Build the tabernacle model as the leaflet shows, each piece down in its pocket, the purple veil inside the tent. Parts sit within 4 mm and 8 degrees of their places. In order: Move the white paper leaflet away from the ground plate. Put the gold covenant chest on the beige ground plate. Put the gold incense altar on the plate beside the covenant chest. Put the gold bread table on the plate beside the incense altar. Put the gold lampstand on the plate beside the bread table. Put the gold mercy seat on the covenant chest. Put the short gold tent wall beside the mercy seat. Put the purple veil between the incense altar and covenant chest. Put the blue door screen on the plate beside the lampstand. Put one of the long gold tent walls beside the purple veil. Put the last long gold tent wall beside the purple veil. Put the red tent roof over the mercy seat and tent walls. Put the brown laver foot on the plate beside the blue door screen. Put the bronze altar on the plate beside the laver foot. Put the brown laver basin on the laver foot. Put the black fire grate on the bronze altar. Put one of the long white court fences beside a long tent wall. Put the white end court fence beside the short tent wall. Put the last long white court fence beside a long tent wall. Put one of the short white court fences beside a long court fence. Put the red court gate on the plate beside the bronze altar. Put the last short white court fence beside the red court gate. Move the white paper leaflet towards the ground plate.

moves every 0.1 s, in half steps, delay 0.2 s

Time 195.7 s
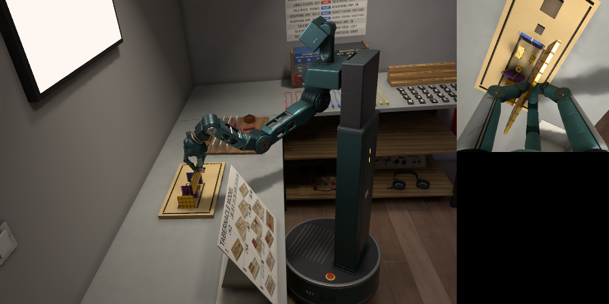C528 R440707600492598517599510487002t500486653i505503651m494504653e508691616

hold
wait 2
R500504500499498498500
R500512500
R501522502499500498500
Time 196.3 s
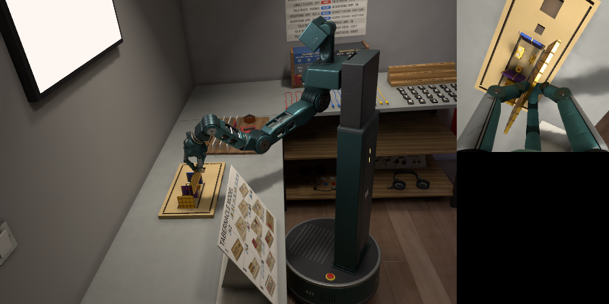C528 R440707600493598517599510487002t500486653i505503651m494504653e508691616

R501530502497500499500
R500538500
R500544500
R500540500
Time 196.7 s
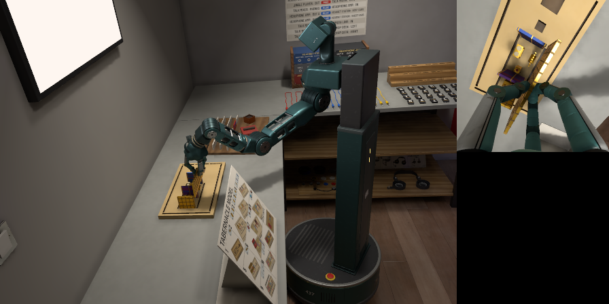C528 R440713600494598516599508488002t500486653i505503651m494504653e508694617

R500534500
R503526501
R503516501
R500508500
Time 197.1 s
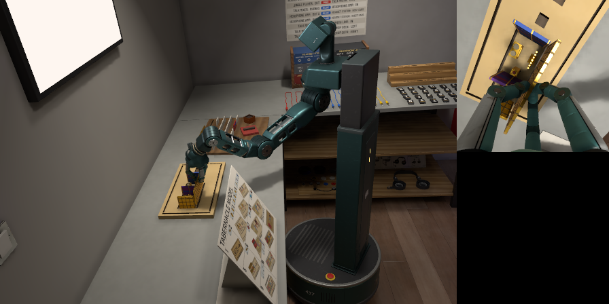C528 R440721600494599516599508488002t500486653i505503651m494504653e510699618

R500504500
hold
hold
hold
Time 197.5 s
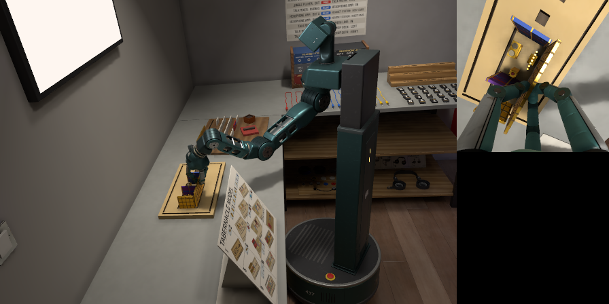C528 R440723600494599516599508488002t500486653i505503651m494504653e510701619

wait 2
R500500500
R500506500502500499500
R500510500
R500508500
R500508500
R500510500
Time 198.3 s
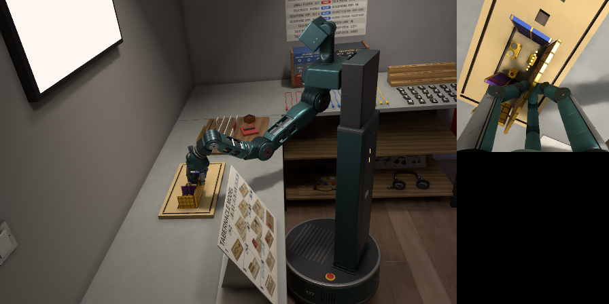C528 R440725600494598517599508488002t500486653i505503651m494504653e510701619

R500510500
R500510500
R500508500
hold
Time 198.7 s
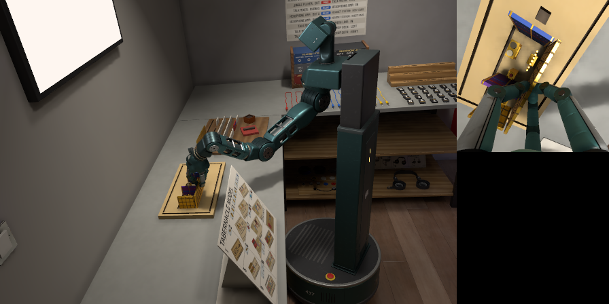C528 R440727600494598517599508488002t500486653i505503651m494504653e511702619

hold
Rt500507497i493496496m509495495
Rt500499500i499500500m501500500
Ri501500500m499500500
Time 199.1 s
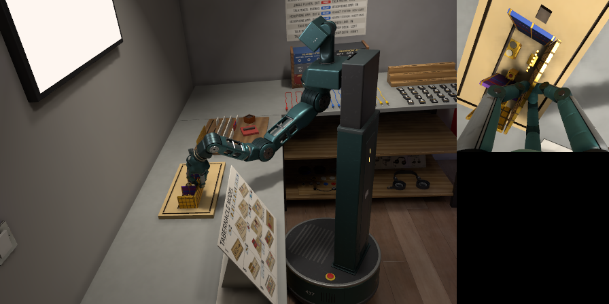C528 R440728600494598517599508488002t500486653i505503651m494504653e511703619

Rt500499500i501501500m499501500
Rt500499499i502501499m498501499
Rt500498499i502501499m498501499
Rt500493499i508505500m491505499
Rt500494500i509505501m491505500
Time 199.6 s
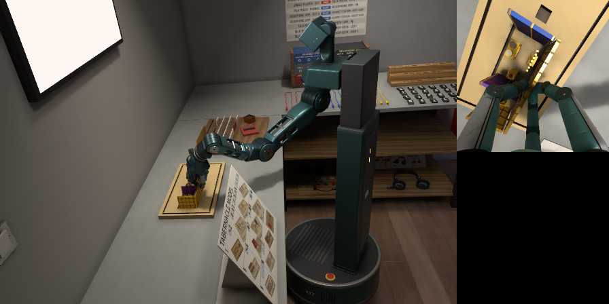C528 R440728600494598517599508488007t500483653i507504652m492505653e511703619

Rt500498500
Rt500502500i504502501m497502500
Rt500503500
hold
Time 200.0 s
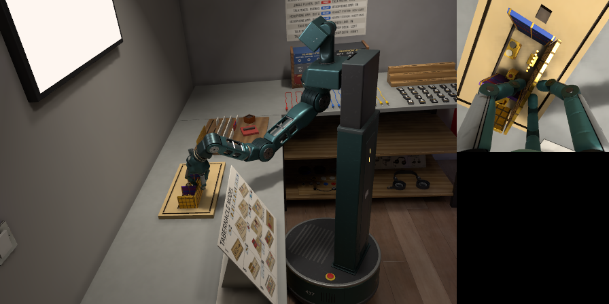C528 R440728600494598517599508488023t500477652i515509652m484510653e511703619

hold
hold
R501494502
R501486502
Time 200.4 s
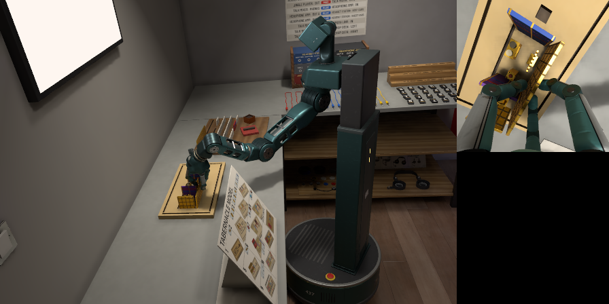C528 R440728600494598517599508488023t500480652i517510652m483510652e511703619

R500478500
R500474500
R500470500
R501464502
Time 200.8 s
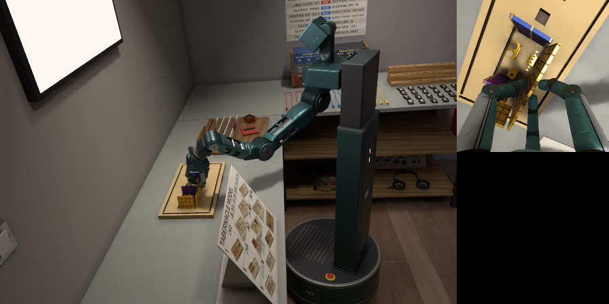C528 R440725600494598517599508488023t500480652i517510652m483510652e511702619

R500462512498502501500
R497460527498506501500
R494462557496514500500
R492462586492522502500
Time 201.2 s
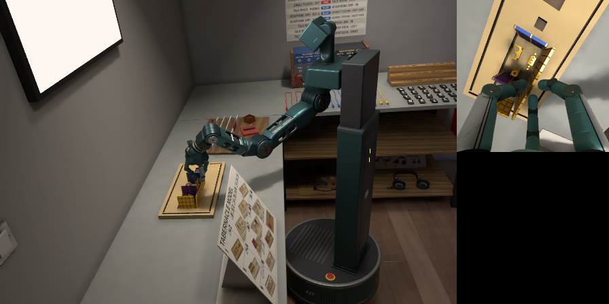C528 R440717602494599516599509487023t500480652i517510652m483510652e509698618

R491470600489524502500
R492480605491524501500
R490486606493524500500
R490490606491524501500
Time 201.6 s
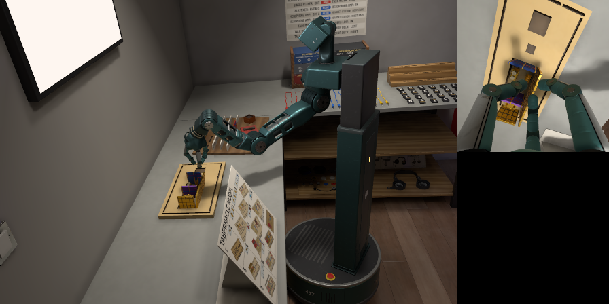C528 R439710620494599511595509471023t500480652i517510652m483510652e505698627

R492492605492524502500
R492492605492524502500
R490494606491524501500
R490496606491524501500
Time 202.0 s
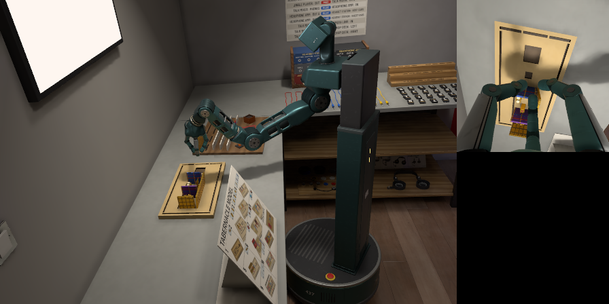C528 R437708642495600505588507454023t500480652i517510652m483510652e500699640

R493498606494524501500
R493498606494524501500
R492500605492524502500
R492502605492522502500
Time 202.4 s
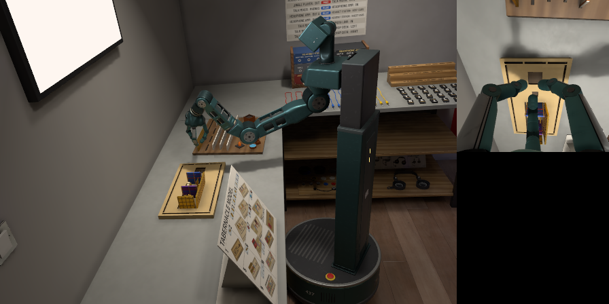C528 R435707665494600500579504438023t500480652i517510652m483510652e498698655

R493504606492522502500
R493504606492524502500
R494506605491524505500
R494510605491524505500
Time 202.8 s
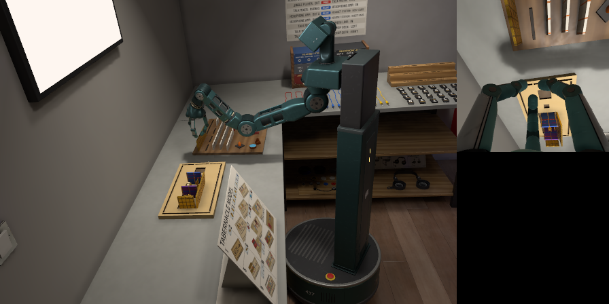C528 R433707688493600494567501425023t500480652i517510652m483510652e497696670

R494514605493524504500
R495518603492522502500
R497524602491522505500
R498530596491522505500
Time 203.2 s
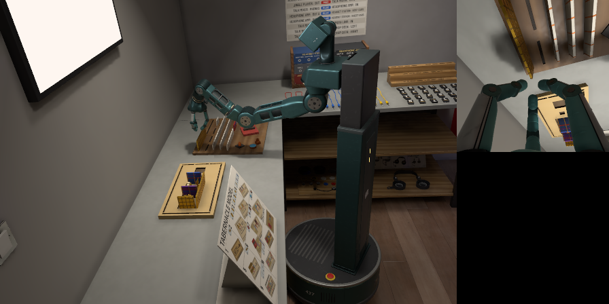C528 R432710711489599490552497415023t500480652i517510652m483510652e498691684

R498536575493520504500
R499536549497514502500
R498526524499506503500
R499516510501502502500
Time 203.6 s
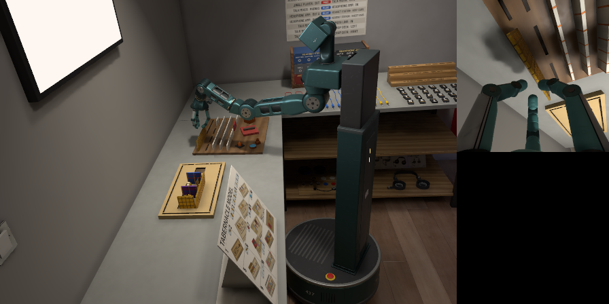C528 R431717729485598485539492408023t500480652i517510652m483510652e501686695

R499510503
hold
hold
hold
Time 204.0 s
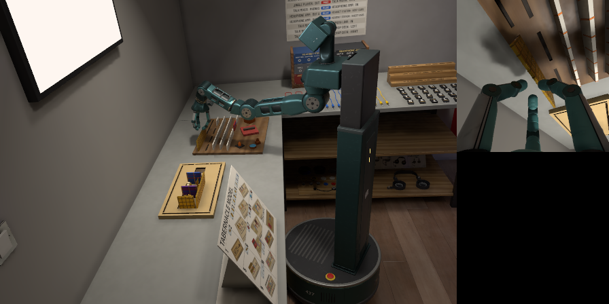C528 R431720732484598485537492408023t500480652i517510652m483510652e502687697

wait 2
R502508499t500499500i502501500m499500500
R502518499
R499524498
R499526498498502501500
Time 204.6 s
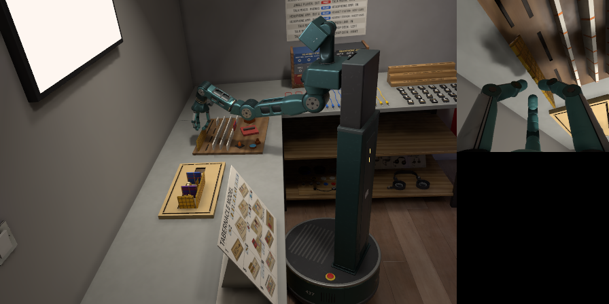C528 R431721731484598486537493408023t500480652i517510652m482510652e502688697

R500524500
R501520502500500500500
R500514500
R500508500
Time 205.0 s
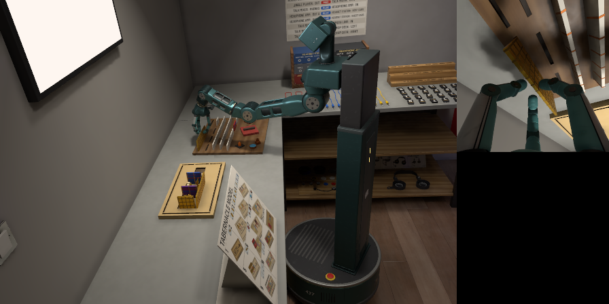C528 R431726731483597485537492407025t500479652i519511652m482510652e503691696

hold
hold
R500500500
hold
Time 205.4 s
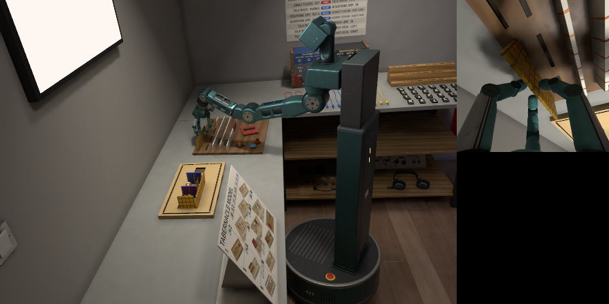C528 R431729731484598485537492407025t500479652i519511652m482510652e503692696

Rt500502500i498499500m502499500
Rt500504500i496498500m504498500
Rt500504500m504498500
Rt500504500i496498500m504498500
Rt500504500i496498500m504497500
Rt500504500i496498500m504497500
Rt500504500i496498500m505497500
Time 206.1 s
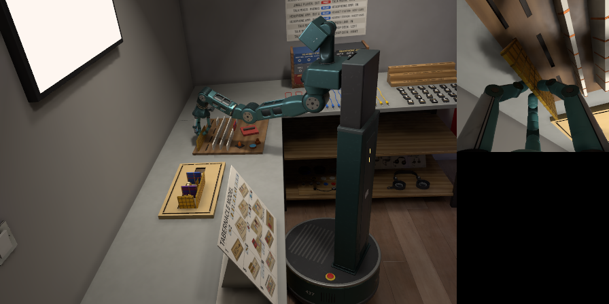C528 R431729731484598485537492407017t500484652i515509652m486508652e503692696

Rt500504500i499500500m505497500
Rt500502500m505497499
Rt500499500m506496499
Rt500503498i494497497m505497497
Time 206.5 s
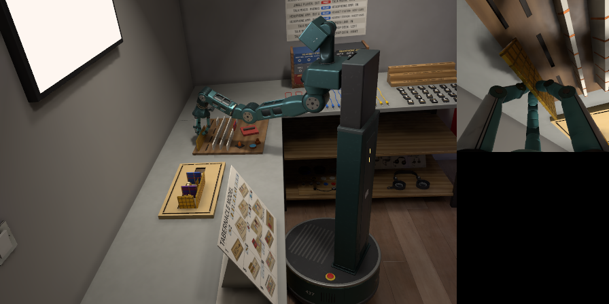C528 R431728731484598485537492407009t500488653i513507653m490506653e503692696

Rt500508496i488493494m510494493
Rt500512494i482490490m516491489
Rt500511495i482489489m516491489
hold
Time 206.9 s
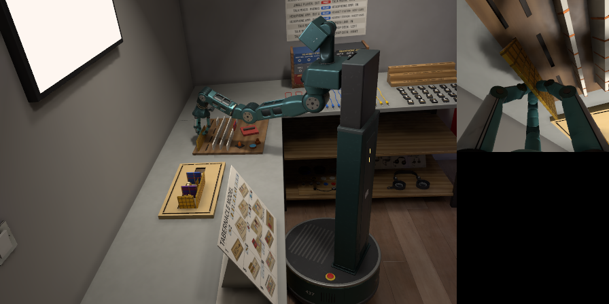C528 R431729731484598485537492407005t500491651i513507653m493504652e503692696

Rt500509495
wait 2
R500494500
R500486500
R500478500
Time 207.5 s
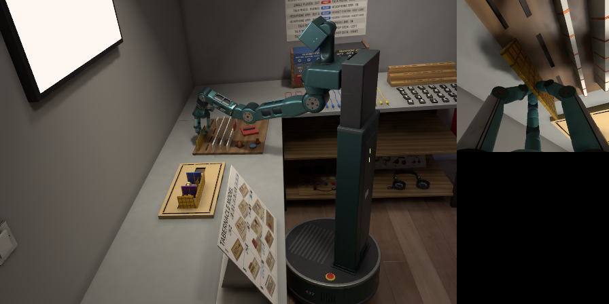C528 R431729731484598485537492407003t500493651i512507653m494504652e503692696

R500474500
R500476500
R502482499
R500486500
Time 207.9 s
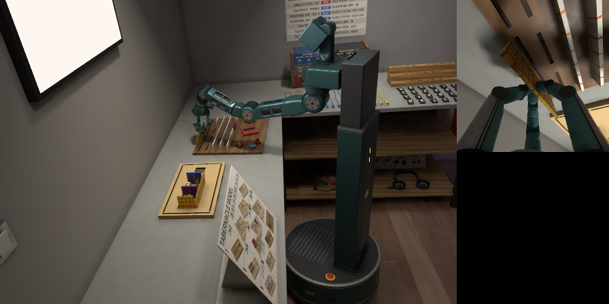C528 R431724731483598485537492407002t500493651i512507653m494503652e503690696

R500490500
R500494500
hold
hold
